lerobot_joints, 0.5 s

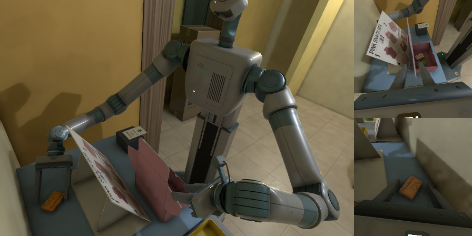R joints 33 29 -23 66 -100 55 -59, 773 -245 824, 50 64 -57, 79 -62 0, 93. L joints 47 45 -32 103 -76 94 -55, 552 197 1063, -15 -69 -71, -98 21 0, 40. Torso joints 787. Base. Camera 914 376 1595, -70 -46 -55, -61 78 13
{"right_j1.pos": 32.7, "right_j2.pos": 28.7, "right_j3.pos": -23.0, "right_j4.pos": 66.3, "right_j5.pos": -99.5, "right_j6.pos": 55.1, "right_j7.pos": -59.4, "right_grip.pos": 73, "left_j1.pos": 46.6, "left_j2.pos": 44.8, "left_j3.pos": -31.6, "left_j4.pos": 102.5, "left_j5.pos": -76.1, "left_j6.pos": 94.2, "left_j7.pos": -54.9, "left_grip.pos": 31, "t1.pos": 786.7, "forward.pos": 0.0, "left.pos": 0.0, "turn_left.pos": 0.0}

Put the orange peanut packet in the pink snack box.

{"right_j1.pos": 32.8, "right_j2.pos": 28.5, "right_j3.pos": -23.1, "right_j4.pos": 66.3, "right_j5.pos": -99.8, "right_j6.pos": 54.9, "right_j7.pos": -59.2, "right_grip.pos": 41, "left_j1.pos": 46.6, "left_j2.pos": 44.8, "left_j3.pos": -31.6, "left_j4.pos": 102.5, "left_j5.pos": -76.1, "left_j6.pos": 94.2, "left_j7.pos": -54.9, "left_grip.pos": 31, "t1.pos": 786.7, "forward.pos": 0.1, "left.pos": -0.1, "turn_left.pos": 0.0}
